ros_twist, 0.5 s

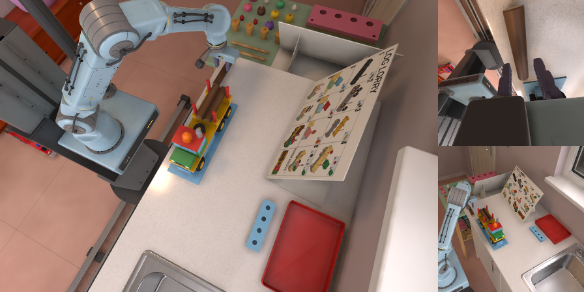R 401 399 55, 0 0 -100, 100 -3 0, 35. Base. Camera 709 -151 769, -21 32 -92, 90 42 -6

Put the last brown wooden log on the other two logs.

twist: {linear: {x: 0.001, y: 0.000, z: -0.048}, angular: {x: 0.00, y: 0.00, z: 0.00}}
gripper: {position: 0.035}
cmd_vel: {linear: {x: 0.000, y: 0.000}, angular: {z: 0.000}}
